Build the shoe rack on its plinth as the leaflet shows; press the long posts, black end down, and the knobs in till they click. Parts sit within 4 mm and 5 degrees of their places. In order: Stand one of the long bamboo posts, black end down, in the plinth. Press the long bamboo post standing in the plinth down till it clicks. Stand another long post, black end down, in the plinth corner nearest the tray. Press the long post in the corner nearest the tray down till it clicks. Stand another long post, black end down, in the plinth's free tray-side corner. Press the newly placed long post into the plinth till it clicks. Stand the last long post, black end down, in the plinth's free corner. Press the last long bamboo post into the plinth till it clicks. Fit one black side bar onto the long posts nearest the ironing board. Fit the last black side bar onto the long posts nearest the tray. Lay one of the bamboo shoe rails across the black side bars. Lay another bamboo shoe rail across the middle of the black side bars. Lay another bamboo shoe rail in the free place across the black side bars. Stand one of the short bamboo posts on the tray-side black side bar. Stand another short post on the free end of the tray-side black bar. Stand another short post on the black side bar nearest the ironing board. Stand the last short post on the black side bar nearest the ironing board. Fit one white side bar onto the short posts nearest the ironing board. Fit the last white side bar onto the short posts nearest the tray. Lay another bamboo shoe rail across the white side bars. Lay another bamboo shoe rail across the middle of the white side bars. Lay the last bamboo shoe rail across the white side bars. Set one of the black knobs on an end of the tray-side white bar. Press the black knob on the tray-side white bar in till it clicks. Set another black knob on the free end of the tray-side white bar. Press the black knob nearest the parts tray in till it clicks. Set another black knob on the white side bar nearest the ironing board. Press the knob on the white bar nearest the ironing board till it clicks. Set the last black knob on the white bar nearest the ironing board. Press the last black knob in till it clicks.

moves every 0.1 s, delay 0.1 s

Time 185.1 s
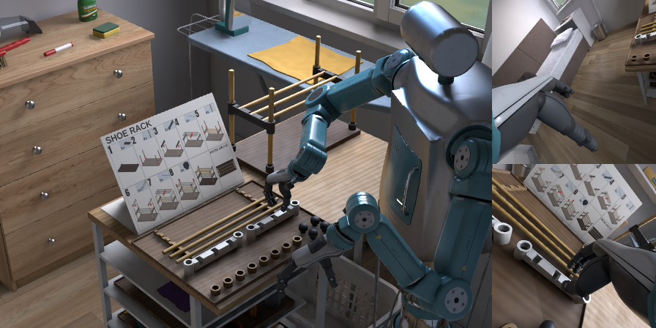C531 R527818723500600500431500572027t515526624i524568626m506568625e562764775 L538778586500600500598500518096t515512623i521394624m504394625e612780581

R500508502
R501513502
R501515501
R500515500499500501500
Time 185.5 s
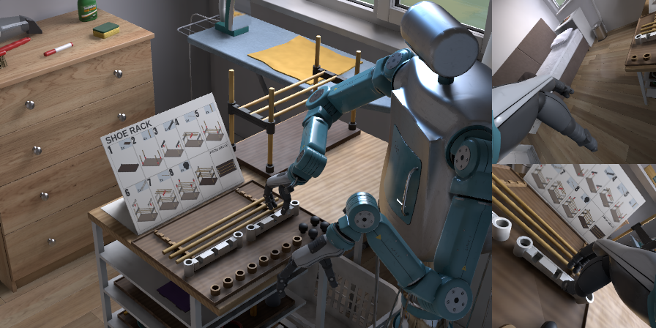C531 R527822724500600500431500572027t515526624i524568626m506568625e562765775 L538778586500600500598500518096t515512623i521394624m504394625e612780581

R500512500t500503500i500496500m500497500
R500508501t500505500i500494500m500495500
R500505500t500505500i500494500m500495500
Rt500504500i500494500m500495500
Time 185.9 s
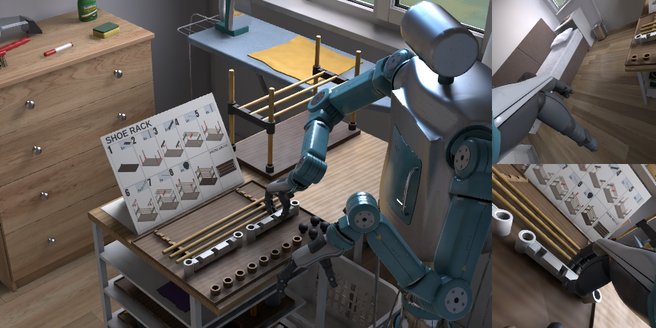C531 R527827724500600500431500572019t515529624i524564626m506564625e564766775 L538778586500600500598500518096t515512623i521394624m504394625e612780581

Rt500499500i500498499m500495500
Rt500504499i499496499m500498499
Rt501514495i499493497m500496497
Rt502523492i498490497m499493496
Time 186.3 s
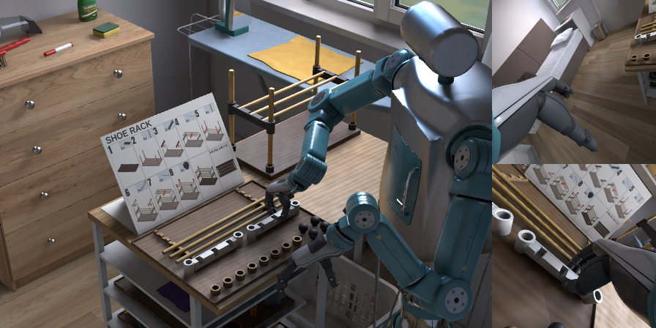C531 R527827724500600499431500572017t515529624i524561626m506561625e564767775 L538778586500600500598500518096t515512623i521394624m504394625e612780581

Rt503523492i498489496m499491496
Ri498488496
Rm500490496
R500499500
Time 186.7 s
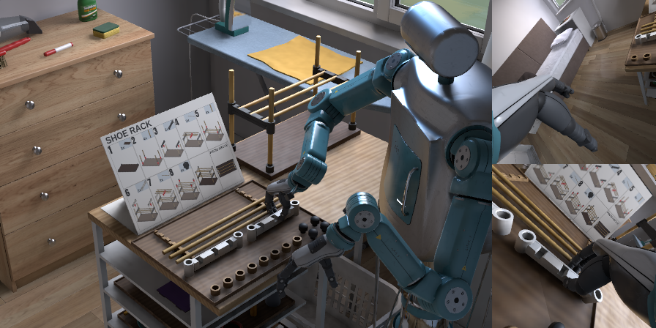C531 R527827724500600499431500572014t515532624i524561625m506561625e564767775 L538778586500600500598500518096t515512623i521394624m504394625e612780581

R499493501
R498486503500499500500
R495479509500496500500
R491474516500494500500e497478521
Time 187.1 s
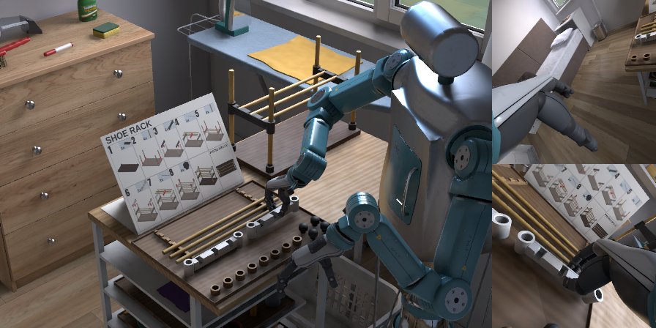C531 R526823725500600499430500571014t515531624i524561625m507561625e564766776 L538778586500600500598500518096t515512623i521394624m504394625e612780581

R487468526500491500500
R485463533500490500500
R486457535500492500500
R488453535500494500500
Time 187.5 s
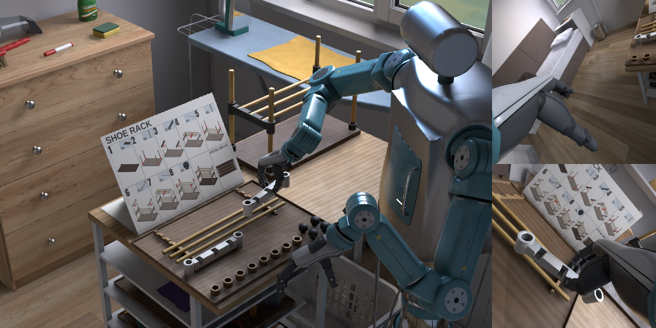C531 R521808737499600499421500562014t515531624i524561625m507561625e565754788 L538778586500600500598500518096t515512623i521394624m504394625e612780581

R491450534
R493448532
R496446531
R498446531
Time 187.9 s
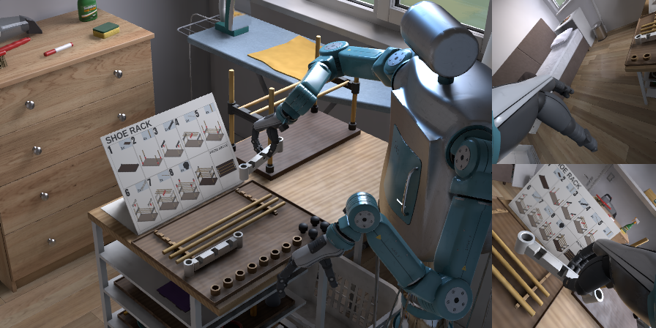C531 R517786751499600499419500558014t515531624i524561625m507561625e571738801 L538778586500600500598500518096t515512623i521394624m504394625e612780581

R501447530500502499500
R505448529500503499500
R510452528500504500500
R514458529500505500500
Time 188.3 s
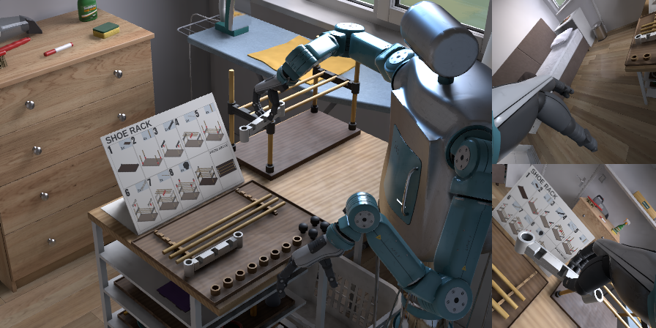C531 R519763764500600499421500561014t515531624i524561625m507561625e580726808 L538778586500600500598500518096t515512623i521394624m504394625e612780581

R516464533501506500500
R517470537501507500500
R520477542500509500500
R523482547500513500500e545483507
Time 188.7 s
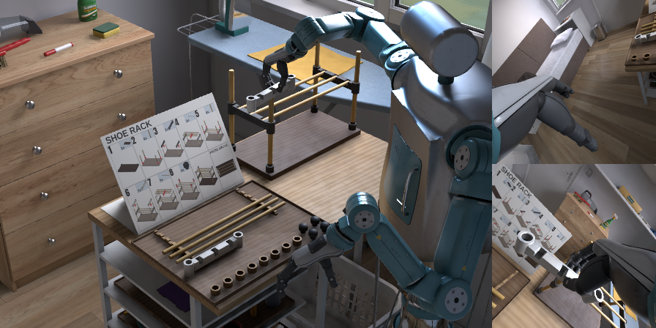C531 R526749779500600500427500568014t515531624i524561625m507561625e593716813 L538778586500600500598500518096t515512623i521394624m504394625e612780581

R526486551500518500500e544488504
R528490553500521500500
R530494553500523499500
R531495552500524499500
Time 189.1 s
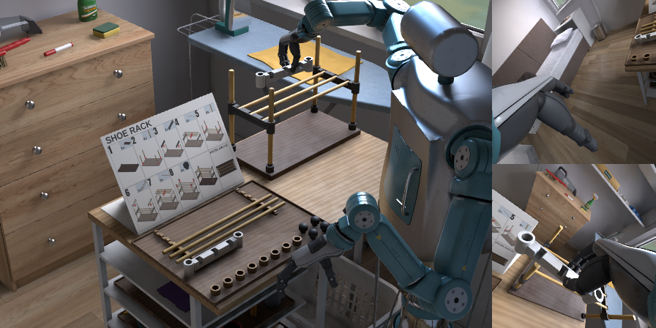C531 R538743802499600499448500586014t515531624i524561625m507561625e613710814 L538778586500600500598500518096t515512623i521394624m504394625e612780581

R532497552501524500500
R532498552501524500500
R532498552500523500500
R532498552500523500500
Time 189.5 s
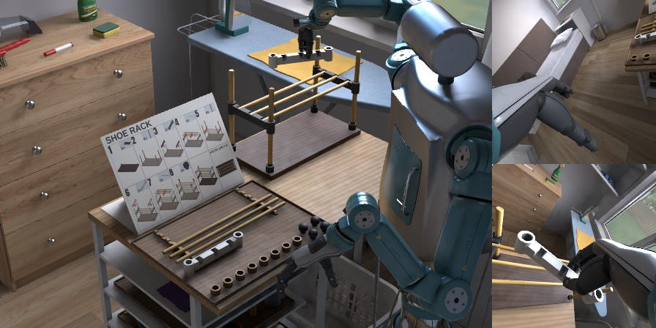C531 R552742824500600499482501598014t515531624i524561625m507561625e627705812 L538778586500600500598500518096t515512623i521394624m504394625e612780581

R532498552501524500500e512498496
R531498551501524499500
R531499551501524499500
R531498550501524500500
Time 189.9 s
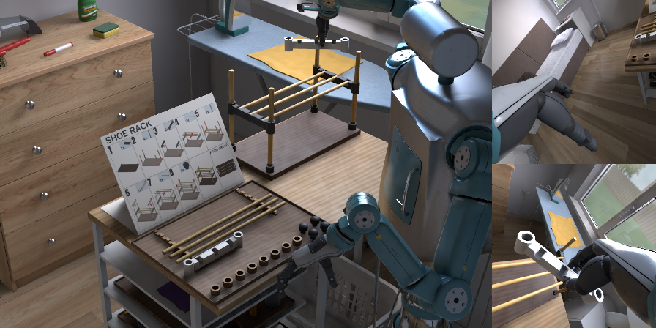C531 R566741847500600499518501598014t515531624i524561625m507561625e633703810 L538778586500600500598500518096t515512623i521394624m504394625e612781581

R529498546501524500500
R526499542501523500500
R521501534501522499500
R517502527501520499500
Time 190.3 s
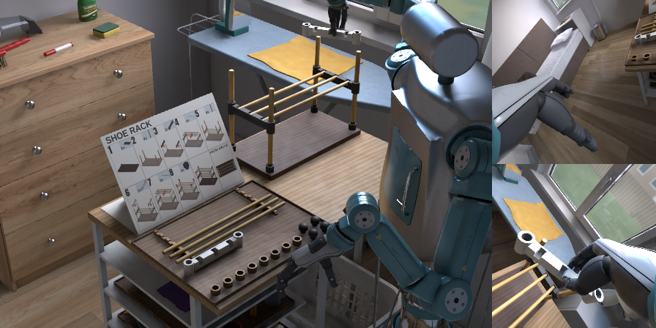C531 R579741866499600499551501586014t515531624i524561625m507561625e631702810 L538778586500600500598500518096t515512623i521394624m504394625e612780581

R512505518501516500500
R508508511501513500500
R505509507500509500500
R503509504500506500500
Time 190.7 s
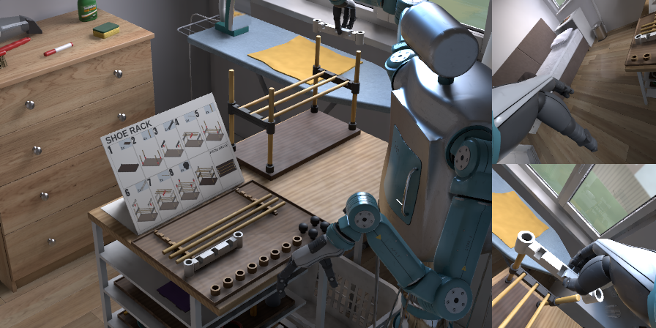C531 R584744874500600500570500572014t515531624i524561625m507561625e626703812 L538778586500600500598500518096t515512623i521394624m504394625e612781581

R500507501
hold
R500501500
hold
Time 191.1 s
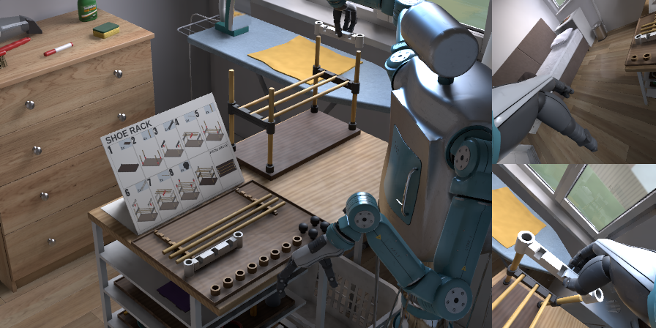C531 R584746874500600500572500569014t515531624i524561625m507561625e624704812 L538778586500600500598500518096t515512623i521394624m504394625e612780581

hold
hold
R500501500
R500503500501501501500
R500505500502501501500
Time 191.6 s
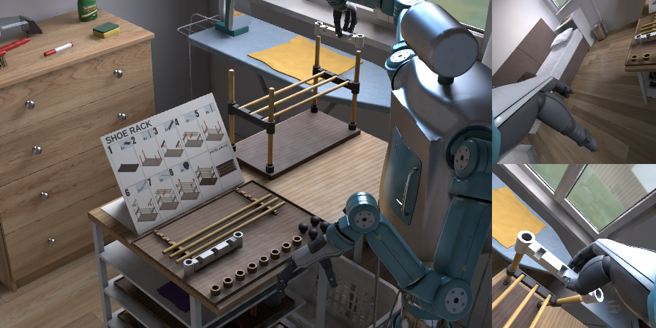C531 R584747874499600500572500569014t515531624i524561625m507561625e625704812 L538778586500600500598500518096t515512623i521394624m504394625e612780581

R501505500502501501500
R500505499501501501500
R500505499
R500506500
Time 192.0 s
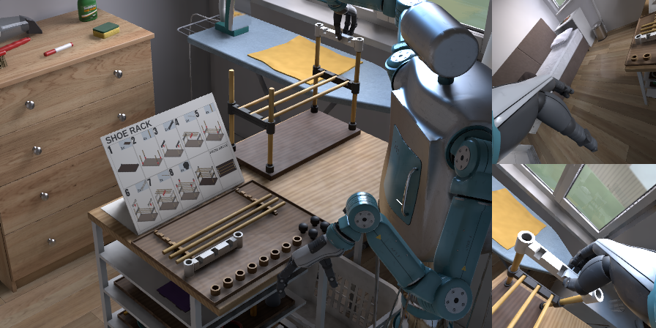C531 R584749874498600502573500568014t515531624i524561625m507561625e626705812 L538778586500600500598500518096t515512623i521394624m504394625e612780581

R500506500
R500505500
R500505500
R500505500
